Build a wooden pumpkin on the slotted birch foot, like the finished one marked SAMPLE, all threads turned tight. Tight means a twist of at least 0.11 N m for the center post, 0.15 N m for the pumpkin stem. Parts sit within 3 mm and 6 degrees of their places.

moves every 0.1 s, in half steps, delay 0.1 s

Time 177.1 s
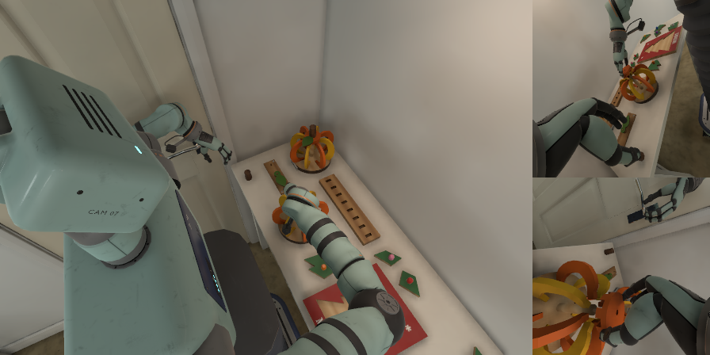C554 R506696368539589525449499586034t513508604i513570605m506538552e531641272 L441681400500600500401500511042t512488604i520434606m505434606e358645366

R500502497
R500502497
R500504497
R500506497
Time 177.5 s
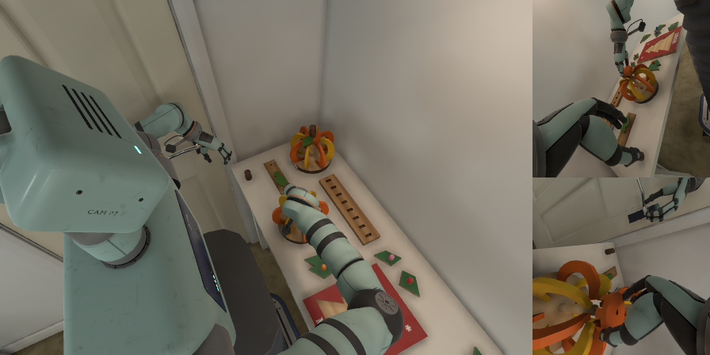C554 R506697368539589524449499586034t513508604i513570605m506538552e530641272 L441681400500600500401500511042t512488604i520434606m505434606e358645366

R500506497
R500506497
R500508497
R500498497
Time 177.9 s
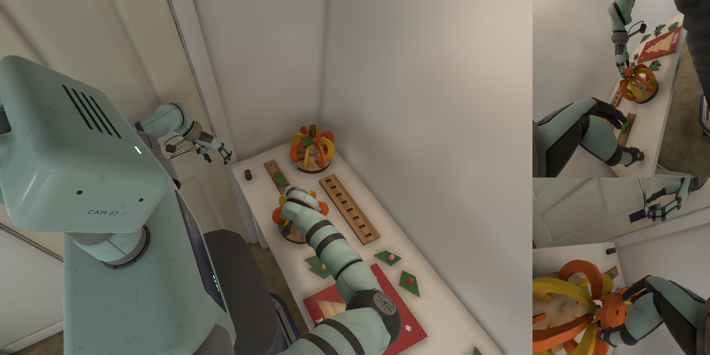C554 R506698368539589525449498586034t512508604i513570605m506538552e530642272 L441681400500600500401500511042t512488604i520434606m505434606e358644366

R501496498t505523497
hold
hold
hold
